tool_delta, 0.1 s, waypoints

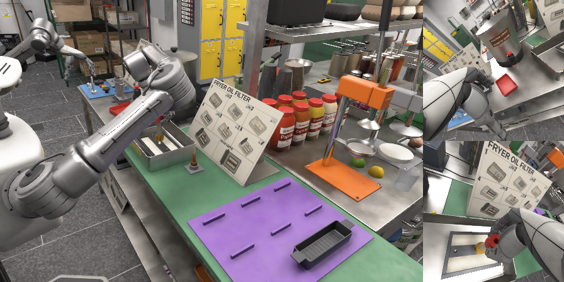R -186 519 1043, -17 98 -1, 98 17 4, 24, tips 15 30 134, 26 69 135, 6 70 135, -11 64 132. L -582 444 1287, 0 100 0, -72 0 -69, 104, tips 9 10 133, 25 -112 135, 7 -113 135, -11 -113 131. Base. Camera 676, 2 51 86, 100 -4 0

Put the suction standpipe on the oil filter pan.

R501499501500493460485t501516496i498492498m500492497r500500500 L501500500500500500500 B500501501
